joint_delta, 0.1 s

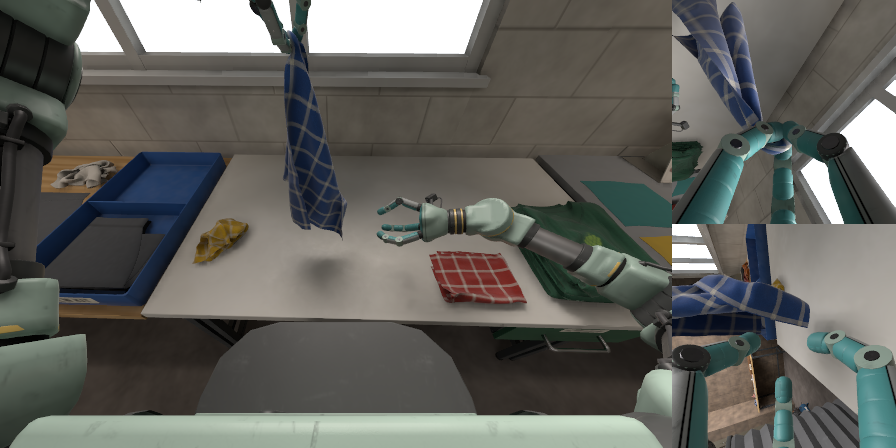R joints 51 59 -66 108 -62 38 -45, 488 -127 989, 24 91 -34, -56 -16 -81, 50, tips 0 -33 147, 29 16 146, -29 16 146. L joints 114 19 -63 86 132 -138 -6, 563 77 1355, 58 -9 -81, 46 86 23, 0, tips 0 5 148, 4 -4 148, -8 -6 149. Torso joints 398. Base. Head 0 49. Camera 105 -1 1430, 66 0 -75, 0 -100 0

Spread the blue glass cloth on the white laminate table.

R502492507482509536464499t500499500i500500500m499500500 L500496504497517477394529t500476485i474517478m529519478 B500500500
